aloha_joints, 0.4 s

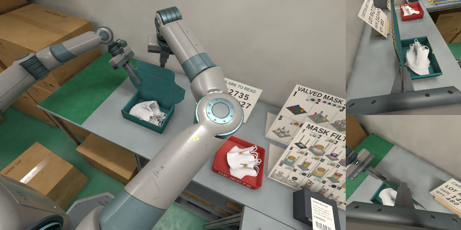R joints 108 21 -89 74 97 -77 26, 769 -43 285, 34 26 -90, 50 -86 -6, 0. L joints 80 29 -65 74 100 -80 -43, 737 80 146, 5 -59 -81, -100 -7 0, 3. Torso joints 657. Base. Camera 213 -359 750, 55 23 -80, 47 -88 7
[1.397, 0.507, -1.135, 1.295, 1.751, -1.395, -0.755, 0.02, 1.880, 0.367, -1.557, 1.298, 1.686, -1.339, 0.450, 0.00, 0.657, 0.000, 0.000, 0.000]

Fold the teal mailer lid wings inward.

[1.389, 0.502, -1.139, 1.291, 1.749, -1.391, -0.758, 0.00, 1.880, 0.368, -1.544, 1.296, 1.835, -1.475, 0.380, 0.00, 0.657, 0.000, 0.000, -0.001]
